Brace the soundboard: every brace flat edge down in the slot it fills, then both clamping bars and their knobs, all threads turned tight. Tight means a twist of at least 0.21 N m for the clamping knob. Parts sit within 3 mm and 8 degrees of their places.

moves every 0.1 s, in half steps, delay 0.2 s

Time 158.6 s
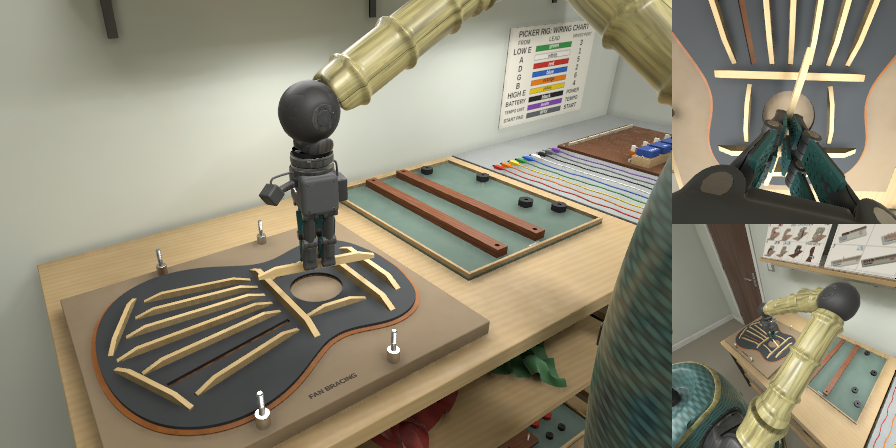C527 R488603421501600500463500593006e583494473

R436502416499472502500e424520455
R436502416500472500500e425522453
R438510417500470500500e424528451
R440518421499472502500e431530452
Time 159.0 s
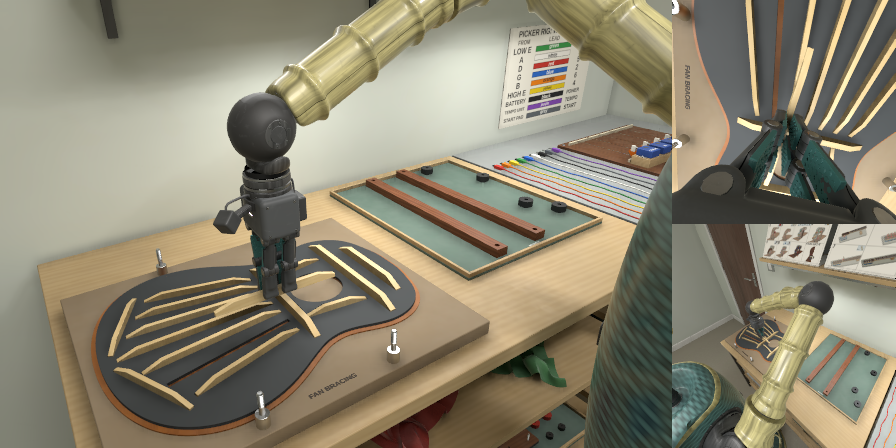C527 R474603402501600500444500583006e565499463

R455524440499482502500e446528462
R469526461499490502500e461522475
R485522481e479514489
R496514495e493508496
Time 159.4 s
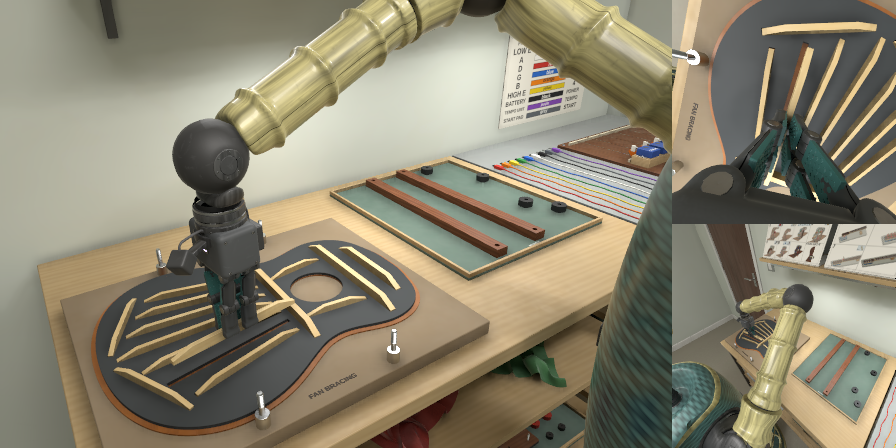C527 R463608388501600500432500574006e553505454

R500504500e500502500
hold
hold
hold
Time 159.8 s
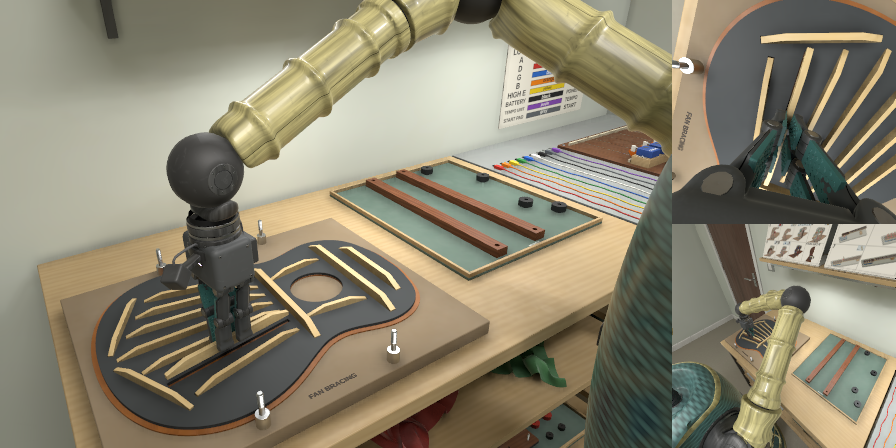C527 R463610388500600500432500573006e552505454

R500500500
hold
hold
R502500501
hold
R500500500
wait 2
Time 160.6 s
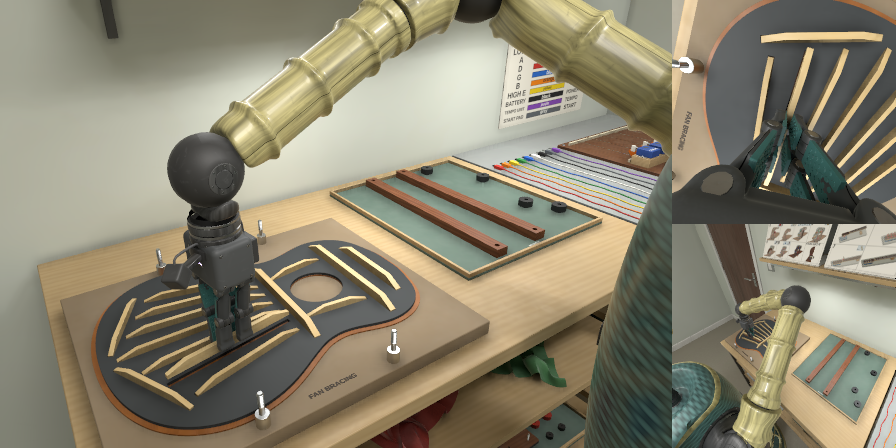C527 R463610388500600500432500574006e552505454

R500508500
R500516500
R500516500
R500510500
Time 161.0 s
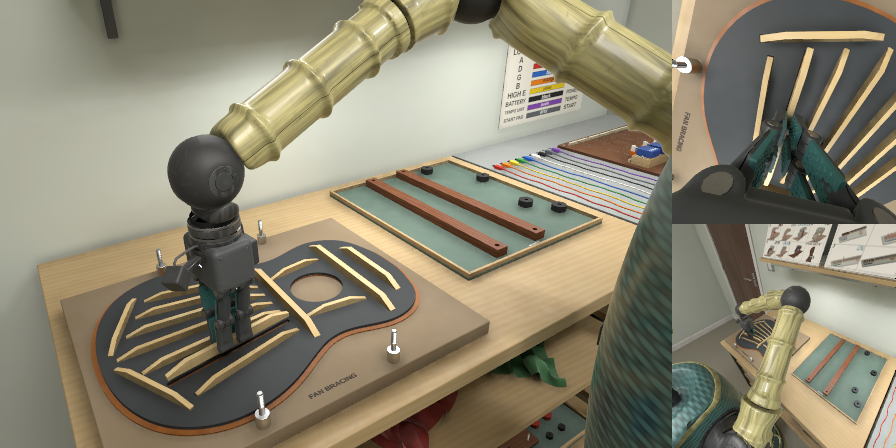C527 R463612388500600500432500574006e551506454

R500508500
R500508500
hold
hold
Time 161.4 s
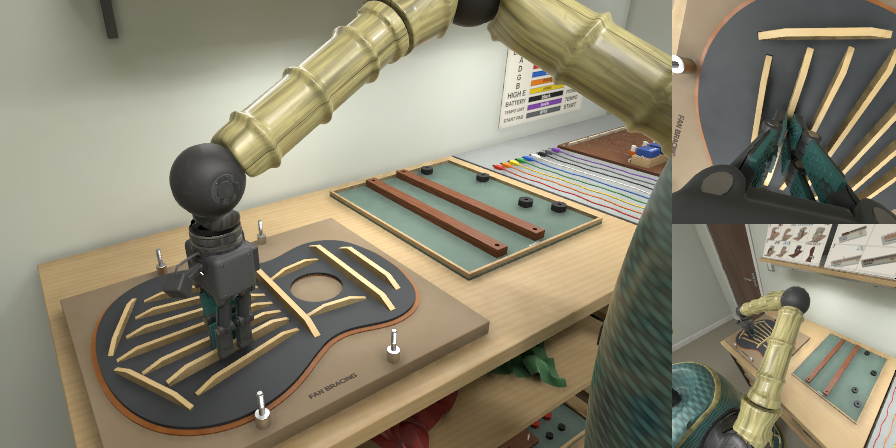C527 R463613388499600499432500573006e551507454

hold
hold
R500500500500500500510
hold
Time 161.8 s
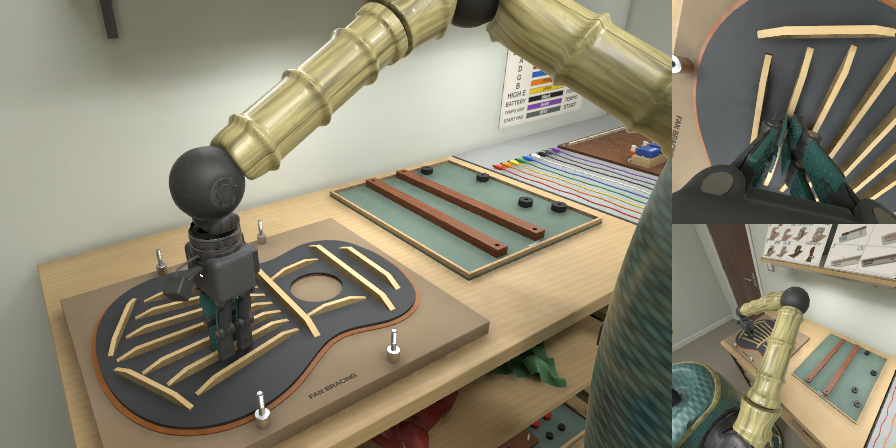C527 R463614388500600500432500574006e550507453

hold
hold
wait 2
R500482500e507494504
R503464504500502500526e514486508
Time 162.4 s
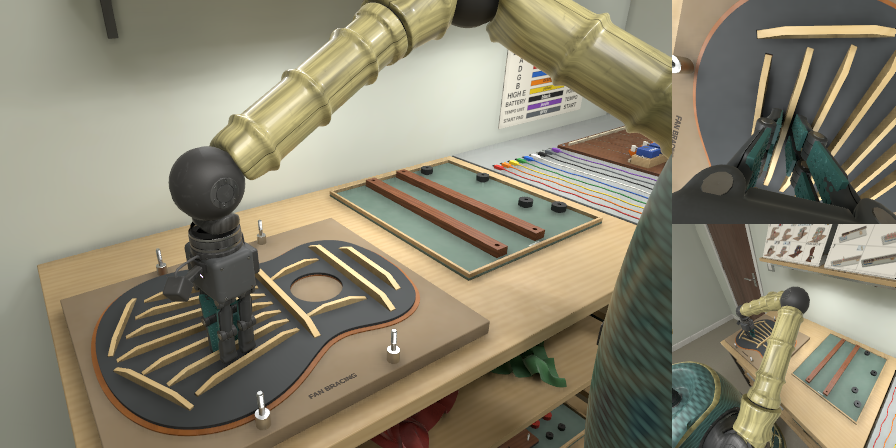C527 R463614388500600500432500574016e550507453

R516460520500508500500e530476516
R532464542500516500500e545470526
R546474563500526500500e559468538
R555484575500534500500e567470545
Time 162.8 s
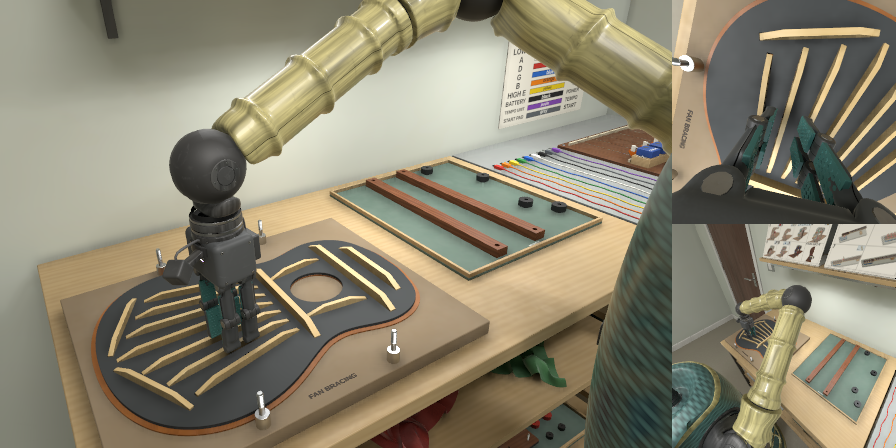C527 R465607391500600500435500576043e557502457

R559494581500536500500e569474546
R561498582501534498500e570476544
R561498582501536498500e571478540
R561498582500536500500e573480537
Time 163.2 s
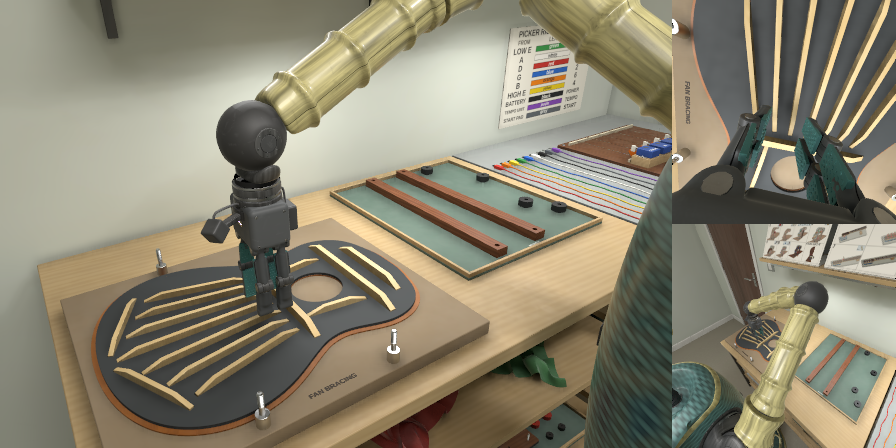C527 R477604408499600500457500590042e572496467

R561498582500536500500e574480535
R561500582501536498500e571484533
R558500583501536498500e573486530
R559500581501534498500e574486528
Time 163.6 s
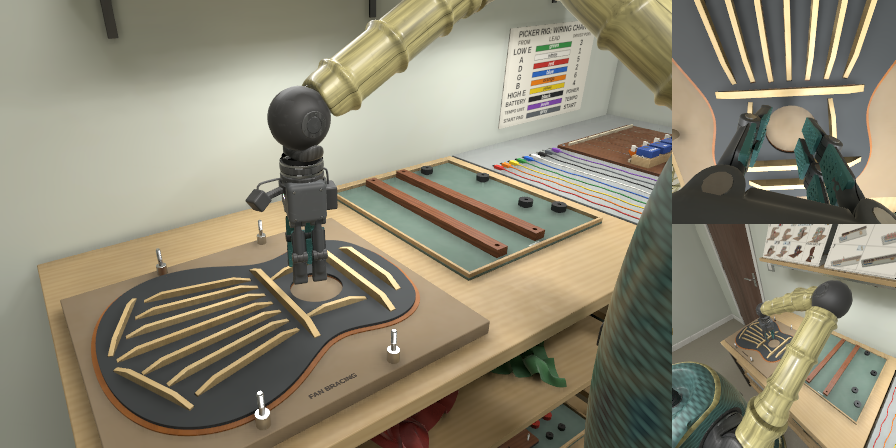C527 R489604424499600500479500598042e585493473

R561498582501536498500e574488526
R561498582500536500500e574490523
R559500581500536500500e575492522
R559500581501536498500e572494518
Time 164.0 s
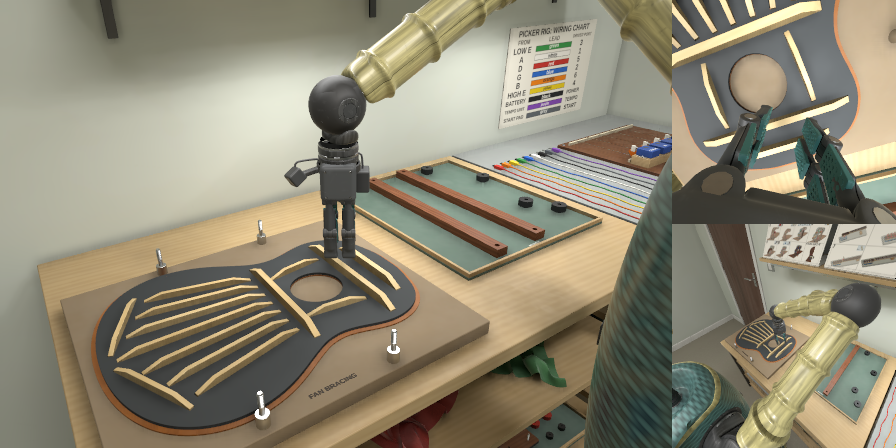C527 R504604444500600500511500599042e606489481

R561500582501536498500e571496515
R560498584501536498500e572498513
R561498582501534498500e570500513
R559498581501534498500e569500512
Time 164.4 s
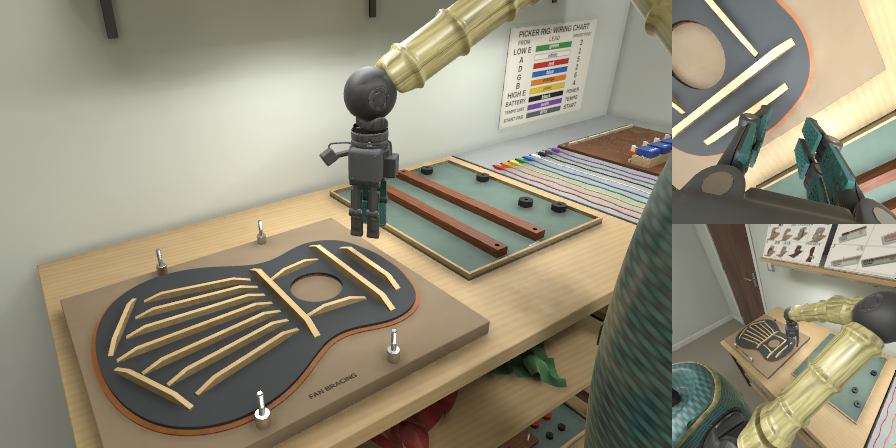C527 R517604463499600500537501593042e623489485

R559500581501536498500e568502509
R559500581501536498500e564504507
R559500581503536499500e562506506
R556500582502536501500
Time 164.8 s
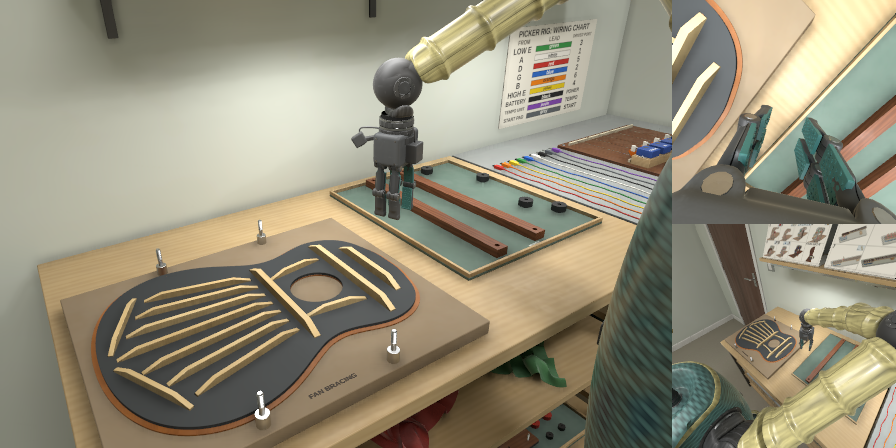C527 R530604481500600499561501579042e638490488

R555506579500534500500
R554510574501532498500e547510505
R541516558501524498500e533514506
R528520540501514498500e519512508
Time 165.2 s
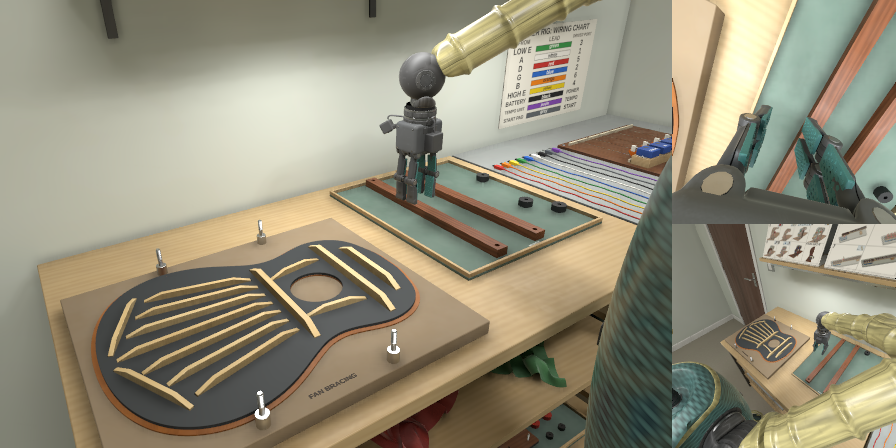C527 R543605499499600499580501560042e651492489

R515516519
R503510506
R500504500
hold
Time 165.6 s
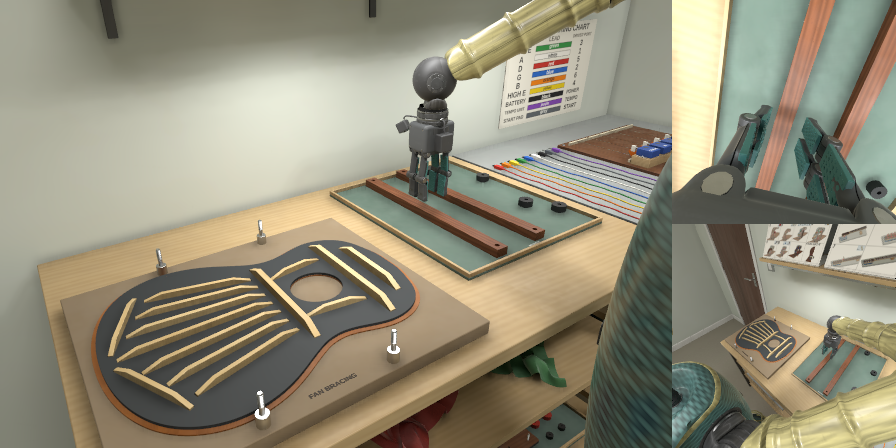C527 R549609506500600499585500552042e654494491

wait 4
R498500499
hold
hold
R499498497
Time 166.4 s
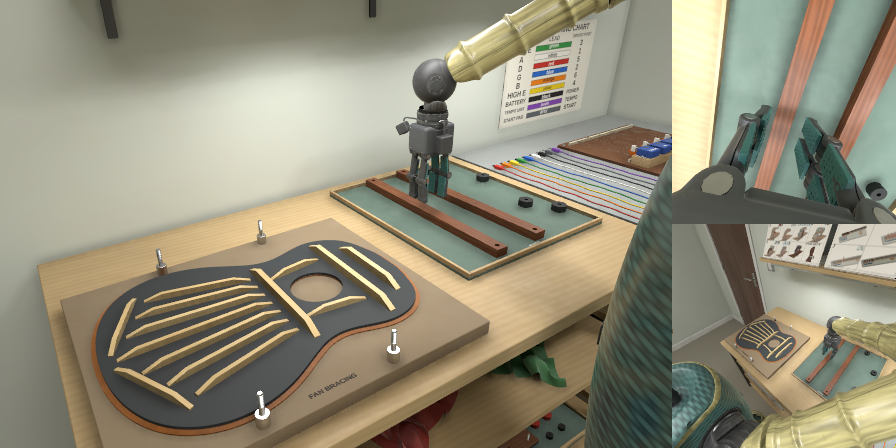C527 R549610506500600500585500553042e653494491

R499502497
R498520499
R500538500
R500542500
R501534498e493516510
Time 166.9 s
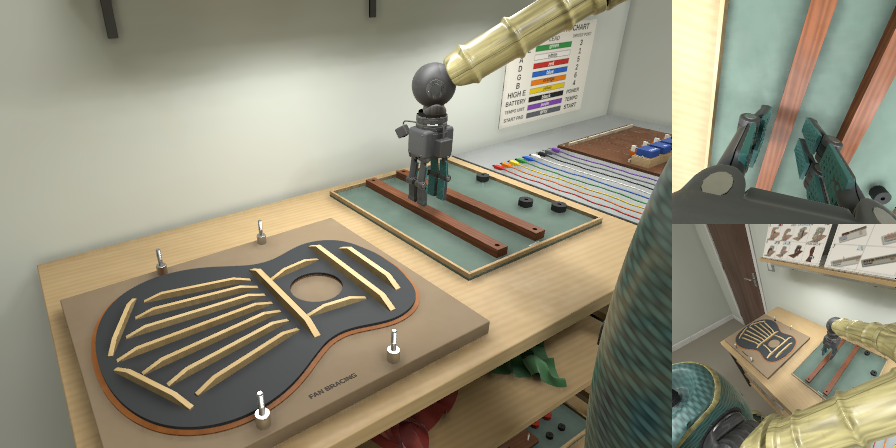C527 R548612506500600500585500553042e652495491

R501522498
R500514500
hold
hold
